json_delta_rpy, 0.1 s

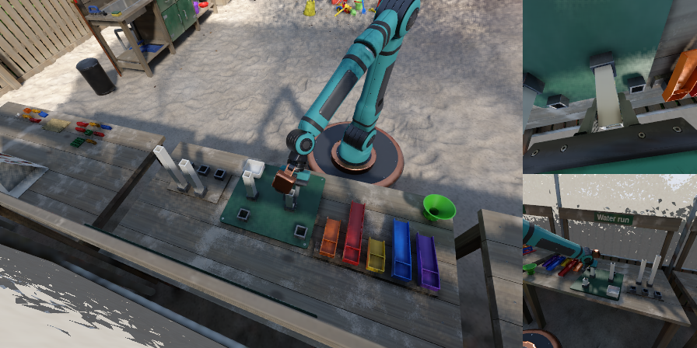R 669 -187 87, 61 3 -79, -5 100 0, 30. Camera 1101 -25 893, -50 -31 -81, -40 91 -11

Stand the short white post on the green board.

{"arm": {"grip": 0.17}}
